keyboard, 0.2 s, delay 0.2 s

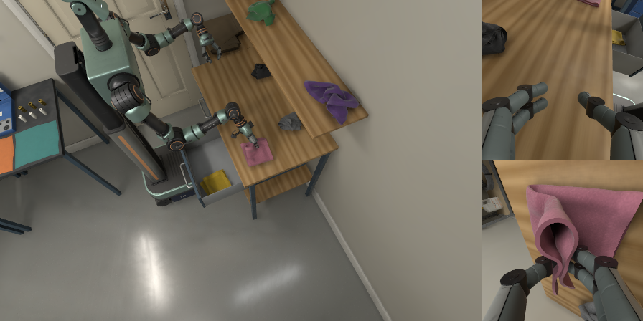R -2 1283 723, 45 82 -34, -31 50 81, 0, tips 0 -11 147, 12 5 147, -12 4 146. L -242 1234 1304, 35 68 -64, -81 -12 -57, 39, tips 0 29 146, 12 -28 146, -12 -28 146. Base. Camera 2148, -6 90 44, 100 6 0

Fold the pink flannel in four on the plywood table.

R> a2 f5 w5 k5 l2
